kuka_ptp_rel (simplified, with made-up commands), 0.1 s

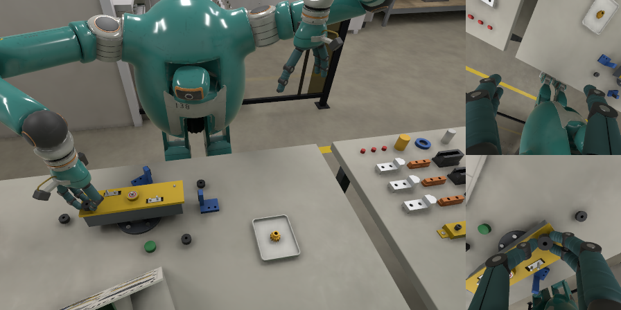R joints 85 79 -72 106 -84 83 -10, 454 -304 953, 0 0 -100, -55 -83 0, 16, tips 0 -16 145, 12 17 146, -12 16 146. L joints 110 95 -60 128 -55 102 -1, 300 270 1152, 1 0 -100, 42 -91 1, 126, tips 0 75 145, 12 -74 147, -12 -74 147. Torso joints 470. Base. Camera 939 -50 1548, -69 15 -70, 20 98 2

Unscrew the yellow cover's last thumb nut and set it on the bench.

R: PTP_REL {A1 0.13, A2 0.04, A3 -0.06, A4 0.11, A5 0.08, A6 0.07, A7 -12.08}
R: GRIP(0.9)
R: SET_thumb({thumb_x 0.0, thumb_y -0.5, thumb_z 1.0})
L: PTP_REL {A1 0.05, A2 0.05, A3 0.04, A4 0.01, A5 0.04, A6 0.03, A7 -0.01}
